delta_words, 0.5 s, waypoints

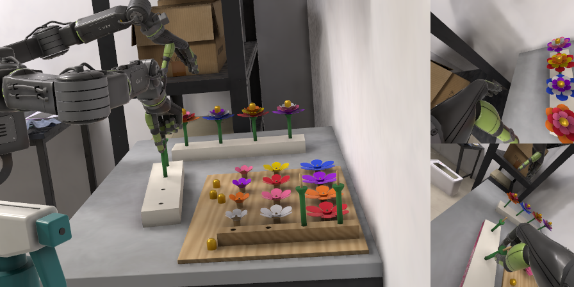R -166 366 1519, 1 100 4, 21 -4 98, 0, tips 15 36 124, 16 56 126, 7 44 66, -10 41 59, -22 41 54. L -133 247 1927, 0 100 0, -80 0 -60, 96, tips 15 12 123, 21 -106 124, 4 -106 125, -13 -107 122, -28 -104 102. Base. Camera 482, -2 24 97, 100 10 0

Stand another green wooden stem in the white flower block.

R down 20 near 1t501507498i501493498m500500501r500500500l501499501 L right 0
